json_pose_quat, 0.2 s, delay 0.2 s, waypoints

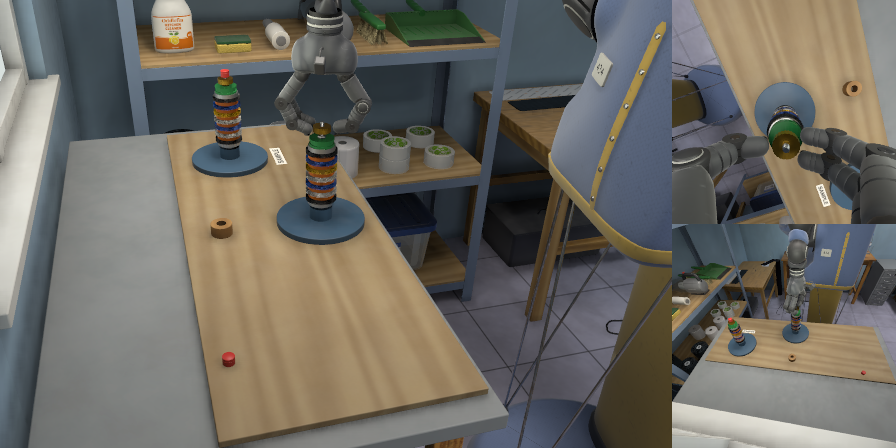R 612 -134 200, 0 1 -100, 97 -26 0, 34, tips 0 -29 158, 15 28 160, -15 27 160. Base. Camera 732 974 668, -11 -85 -51, -99 12 2
{"arm": {"position": [0.612, -0.134, 0.200], "rotation": [0.004, -0.794, -0.607, -0.004], "gripper": 0.034, "thumb": [0.000, -0.029, 0.158], "index": [0.015, 0.028, 0.160], "middle": [-0.015, 0.027, 0.160]}, "base": [0.000, 0.000, 0.000]}

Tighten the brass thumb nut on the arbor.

{"arm": {"position": [0.612, -0.135, 0.200], "rotation": [0.004, -0.795, -0.606, -0.004], "gripper": 0.026, "thumb": [0.000, -0.025, 0.158], "index": [0.015, 0.023, 0.160], "middle": [-0.015, 0.023, 0.160]}}
